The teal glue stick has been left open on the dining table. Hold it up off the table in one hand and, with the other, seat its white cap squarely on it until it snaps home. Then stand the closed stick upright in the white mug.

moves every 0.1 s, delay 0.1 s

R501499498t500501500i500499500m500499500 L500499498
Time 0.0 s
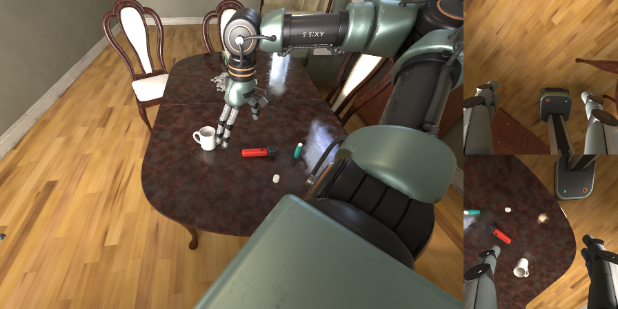C547 R507591365500600500434500425126t500425646i512574647m488574647e584527341 L349624290500600500566500575126t500575645i512426647m488426647e405591239

Rt500509500i500491500m500491500
R501500498t500512500i500488500m500488500
R502501498t500511500i500489500m500489500
Rt500508499i500490499m500490499 L501499499
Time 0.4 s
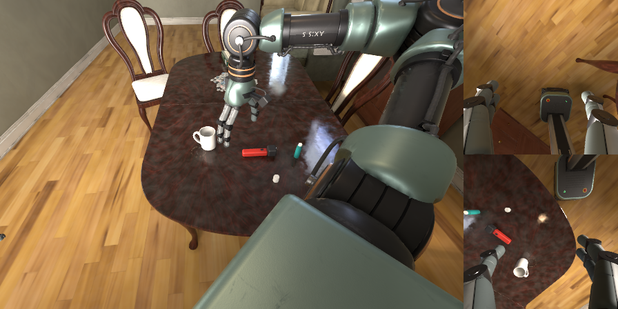C547 R507592365500600500434500425108t500436646i512562647m488562647e584528341 L348624289500600500566500575126t500575645i512426647m488426647e405591239

Rt500507500i500489500m500489500
Rt500506500i500489500m500489500
Rt500506500i500488500m500488500
Rt500507500i500489500m500489500
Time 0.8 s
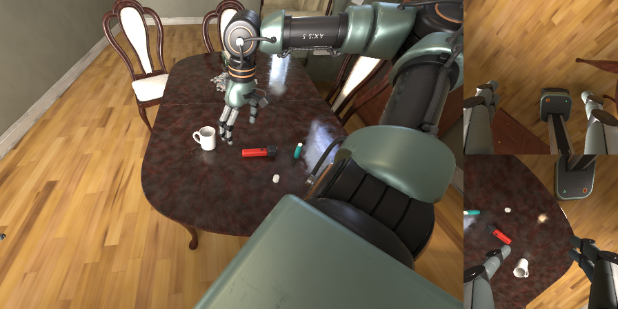C547 R507592364500600500434500425091t500443646i512551647m488551647e584528341 L349624290500600500566500575126t500575645i512426647m488426647e405591239

Rt500508500i500489500m500489500
R502498497t500508500i500488500m500488500
Rt500509500i500495500m500495500
Rt500509500i500495500m500495500
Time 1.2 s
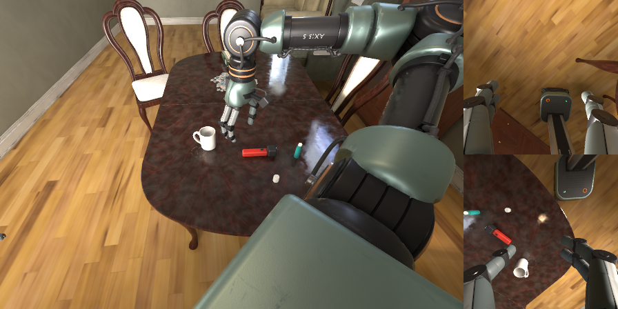C547 R508592364500600500434500425066t500453646i512537647m488537647e584529341 L349624290500600500566500575126t500575645i512426647m488426647e405591239

Rt500509500i500496500m500496500
Ri500499500m500499500
Rt500506499i500494499m500494499
Rt500503500i500498500m500498500
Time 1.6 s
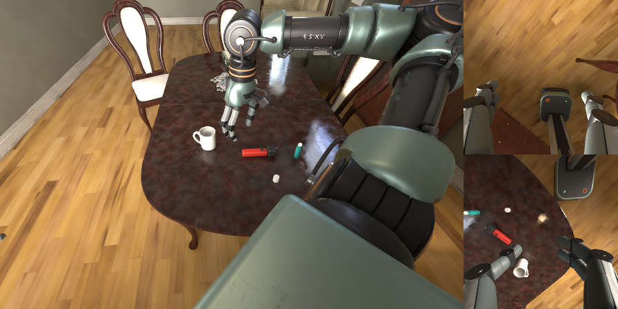C547 R508592364500600500434500425056t500462646i512535647m488535647e584529341 L349624290500600500566500575126t500575645i512426647m488426647e405591239

Rt500505499i500496499m500496499
R501499498t500502500i500501500m500501500
R499501498499499502500
R495504499498497504500
R492508501498496506500
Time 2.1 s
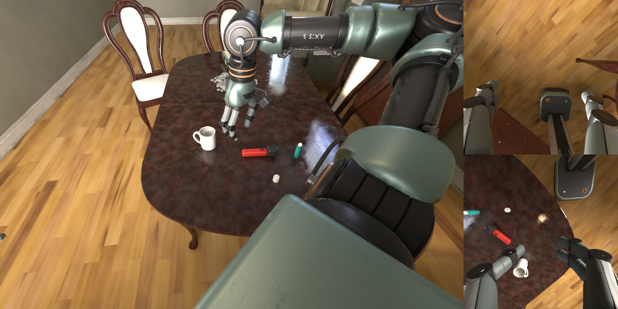C547 R507592364498600499435498424049t500466645i512532646m488532646e584531342 L349624290500600500566500575126t500575645i512426647m488426647e405591239

R489510502497495507500
R485513502496494509500
R483515504496493511500
R481517505496492514500
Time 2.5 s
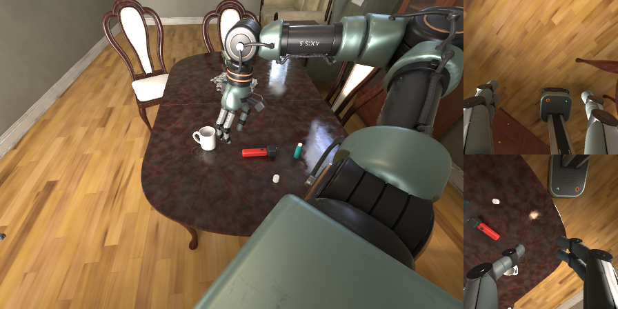C547 R502597365489599494440488421050t500466645i512533646m488533646e583533343 L349624290500600500566500575126t500575645i512426647m488426647e405591239

R481518507497492515500
R480521510498493517500
R480524513500493518500
R482526516502494519500
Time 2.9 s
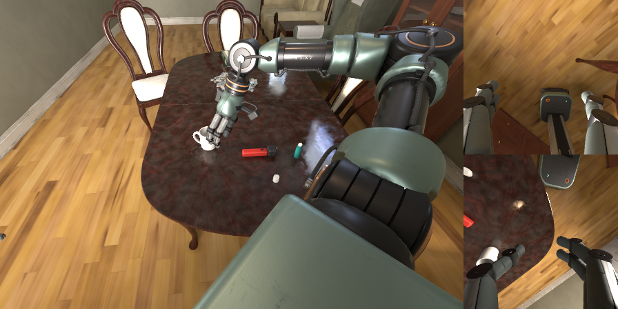C547 R491607370465593486457471415050t500466645i512533646m488533646e583543346 L349624290500600500566500575126t500575645i512426647m488426647e405591239

R485527520504496519500e504526501
R490530523506498519500e502523500
R496534528509500518500e505526496
R503537531512503516500e506530494
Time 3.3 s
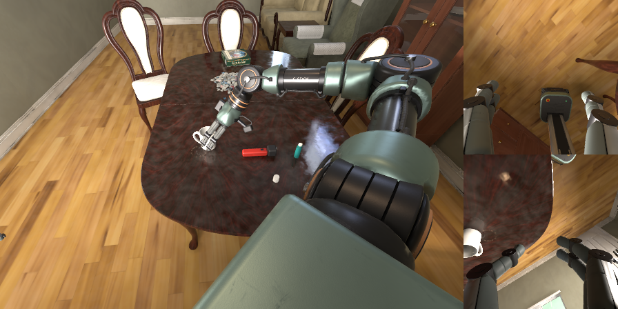C547 R485618379444582488469466411050t500466645i512533646m488533646e584552346 L349624290500600500566500575126t500575645i512426647m488426647e405591239

R512541533515505513500
R523545535518507510500
R532546535519510507500
R535540532517515505500
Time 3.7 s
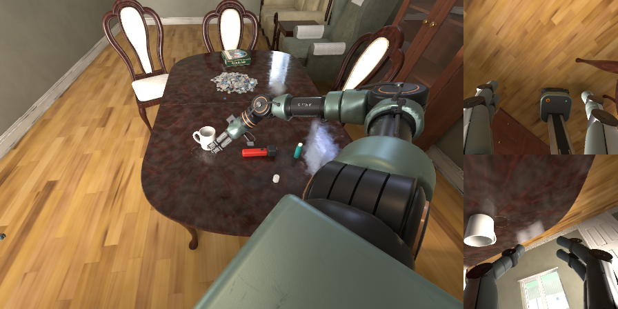C547 R491639396428568512468482407050t500466645i512533646m488533646e589568340 L349624290500600500566500575126t500575645i512426647m488426647e405591239

R531527527512520506500
R527515523507523508500
R528509522504526508500
R534509521503527507500
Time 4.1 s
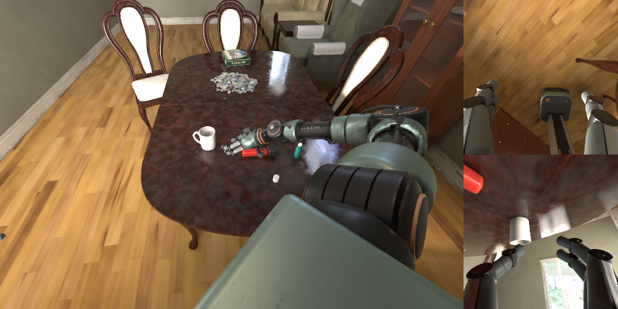C547 R503650409430558543442491419050t500466645i512533646m488533646e592574336 L348624290500600500566500575126t500575645i512426647m488426647e405591239

R540511518503528505500
R546511515503528504500
R551512512503528502500
R551511507502526501500
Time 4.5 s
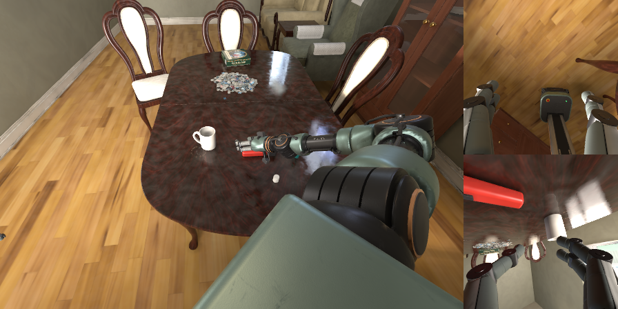C547 R519655418447551567418488444050t500466645i512533646m488533646e594575333 L348624290500600500566500575126t500575645i512426647m488426647e405591239

R552511503502526500500
R551509499501525499500
R552510495501524498500
R549509493501522497500
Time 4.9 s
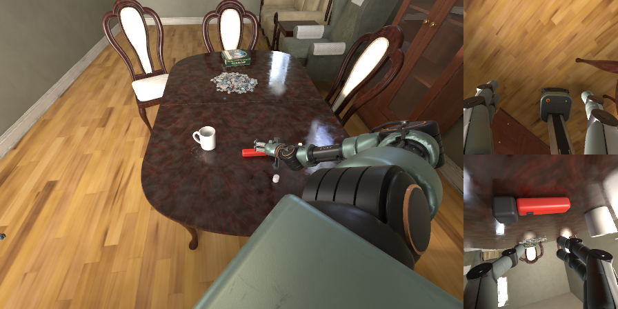C547 R542660420476549584403489479050t500466645i512533646m488533646e596576330 L348624290500600500566500575126t500575645i512426647m488426647e405591239

R547508490500520496500
R542505488500517496500
R537504488501516496500
R532504488500514496500
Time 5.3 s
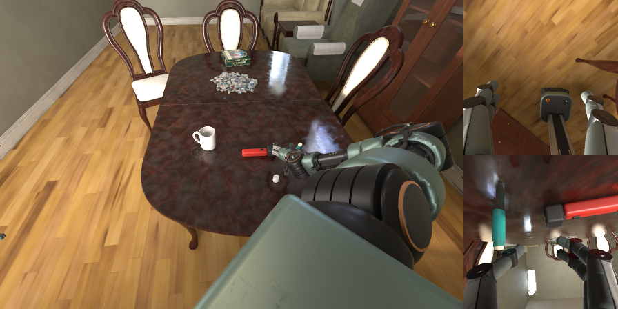C547 R564665416507549587401494511050t500466645i512533646m488533646e598577327 L348624290500600500566500575126t500575645i512426647m488426647e405591239

R527502488500512497500
R522501490500509497500
R516501492500506498500
R509499495500504499500
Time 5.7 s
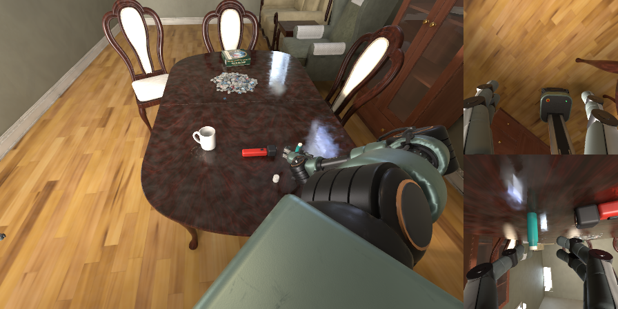C547 R576667412523549584404499527050t500466645i512533646m488533646e599577326 L348624290500600500566500575126t500575645i512426647m488426647e405591239

R504498497500502499500
R501498498
hold
hold
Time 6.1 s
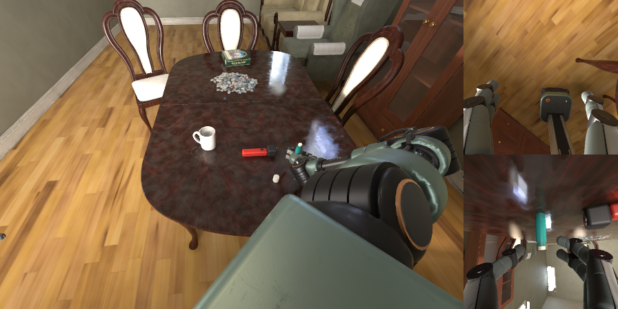C547 R577667411526549584404500529050t500466645i512533646m488533646e599577325 L348624290500600500566500575126t500575645i512426647m488426647e405591239

hold
hold
R499498500
hold
R500498499
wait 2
R501500502t500505500i500495500m500495500
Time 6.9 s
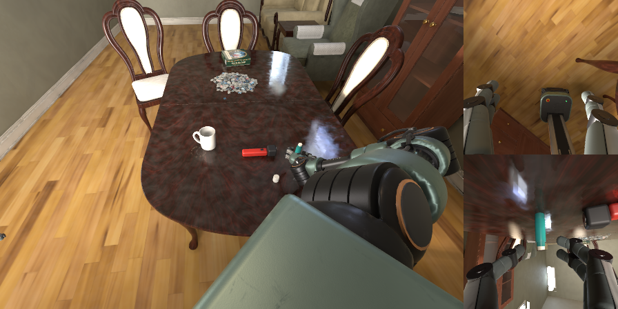C547 R577667411525549584404500529050t500466645i512533646m488533646e599577325 L348624290500600500566500575126t500575645i512426647m488426647e405591239

R503502507
R505506513t500505500
R506509517t500502500i500499500m500499500
R506510518t500506498i500495499m500495499
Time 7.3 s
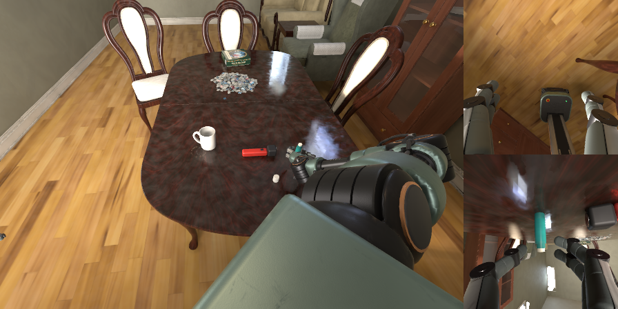C547 R578668415526549584404500529041t500470645i512529646m488529646e599582323 L348624290500600500566500575126t500575645i512426647m488426647e405591239

R505508517t500503500i500497500m500497500
R504506513t500506499i500495499m500495499
R503505509t500501501i500498501m500498501
R502503506t500503501i500496501m500496501
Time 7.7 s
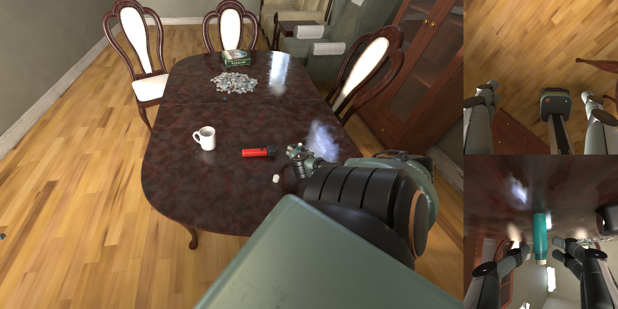C547 R581673423526549583404500529032t500475645i512525646m488525646e594593320 L348624290500600500566500575126t500575645i512426647m488426647e405591239

R501501503t500503501
Rt500504500i500495500m500495500
R501498499t500505500i500494500m500494500
Rt500505500i500494500m500494500
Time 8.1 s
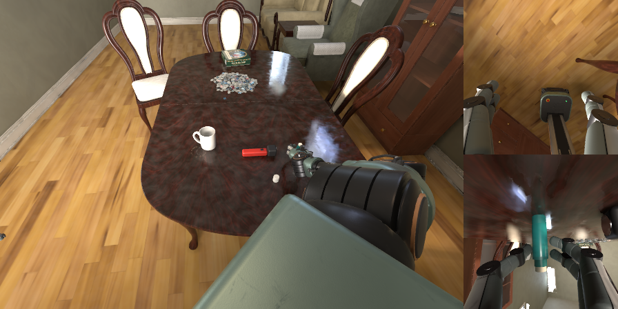C547 R581674424525549584404500529025t500479645i512520647m488520647e593594320 L348624290500600500566500575126t500575645i512426647m488426647e405591239

R500498499t500505500i500494500m500494500
Rt500504499i500496499m500496499
Rt500514494i500489496m500490496
R500498499t500523488i500483492m500483492 Lt500496500i500504500m500504500
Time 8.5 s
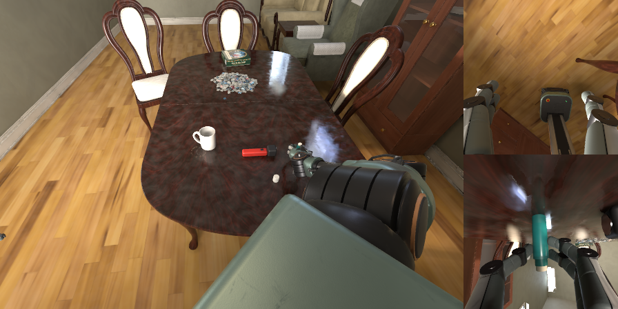C547 R581674424525549584404500529020t500480646i512518648m488517647e593594320 L348624290500600500566500575126t500575645i512426647m488426647e405591239

R501493499t500526487i500481491m500481491 L501499501502500499500t500488500i500512500m500512500
R499487499i500480492m500480492 L502499504504500498500t500488500i500512500m500512500
R494477498501501501500i500480492 L504498507506500496500t500490500i500511500m500511500
R487469497501502502500 L506497511508501494500t500493500i500511500m500511500
